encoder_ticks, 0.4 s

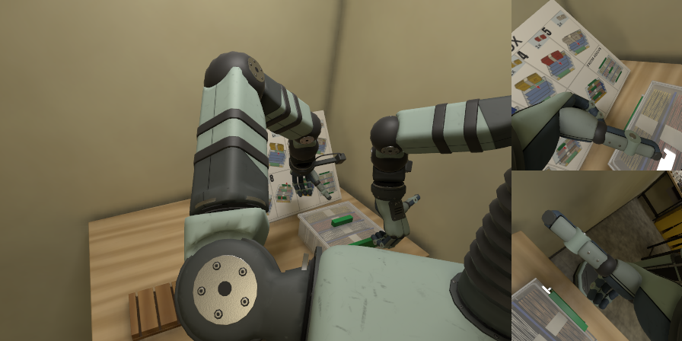R joints 123 -7 56 83 68 -48 135, 451 -11 121, 30 23 -93, -73 -57 -37, 18, tips 103 2 27, 16 32 94, 4 33 92, -9 35 93. L joints 128 17 31 92 33 -6 7, 601 165 110, -8 -24 -97, -94 -32 15, 45, tips 53 25 88, 16 -32 94, 4 -34 92, -9 -35 93. Torso joints 643. Base. Camera -138 148 584, 85 19 -49, 24 -97 3
3453,1971,2681,2998,2827,1498,3580,18,103,2,27,16,32,94,4,33,92,-9,35,93,3500,2247,2398,3089,2420,1984,2125,45,53,25,88,16,-32,94,4,-34,92,-9,-35,93,643,0,0,2048

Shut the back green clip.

3459,2025,2701,3066,2821,1544,3609,76,38,-8,101,19,82,105,3,79,105,-10,79,102,3454,2140,2405,2902,2515,1792,2172,43,69,23,78,16,-32,94,4,-34,93,-9,-35,93,643,0,0,2048
